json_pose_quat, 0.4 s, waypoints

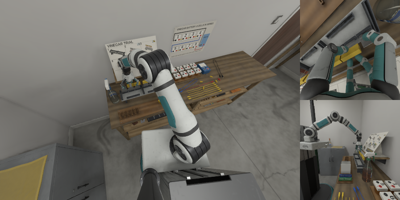R 631 311 183, 5 0 -100, 97 24 5, 30, tips 0 -20 146, 58 -19 147, 13 19 147, -15 20 149, -58 -19 147. Base. Head -5 58. Camera 12 183 891, 52 -5 -85, -9 -100 0
{"arm": {"position": [0.631, 0.311, 0.183], "rotation": [0.020, 0.618, 0.786, 0.017], "gripper": 0.030, "thumb": [0.000, -0.020, 0.146], "index": [0.058, -0.019, 0.147], "middle": [0.013, 0.019, 0.147], "ring": [-0.015, 0.020, 0.149], "little": [-0.058, -0.019, 0.147]}, "base": [0.000, 0.000, 0.000], "head": [-0.088, 1.016]}

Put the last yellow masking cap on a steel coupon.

{"arm": {"position": [0.631, 0.311, 0.209], "gripper": 0.029, "index": [0.059, -0.019, 0.147], "ring": [-0.013, 0.019, 0.146]}, "base": [0.000, -0.001, 0.000]}
